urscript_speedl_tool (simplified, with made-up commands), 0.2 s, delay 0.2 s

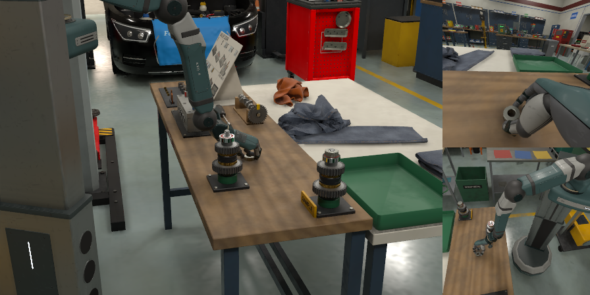R 85 683 1685, 15 83 54, 96 0 -27, 20, tips 15 22 125, 15 70 126, 7 44 74. Base. Camera 698, -1 36 93, 100 2 0

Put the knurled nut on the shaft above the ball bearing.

speedl(in_tool([0.027, -0.003, -0.062, 0.00, 0.00, 0.00]), a=5)
rq_move(247)
set_thumb([0.002, 0.010, -0.003])
set_index([0.003, -0.008, -0.003])
set_middle([0.000, 0.000, -0.009])
set_base([0.000, 0.000, 0.00])
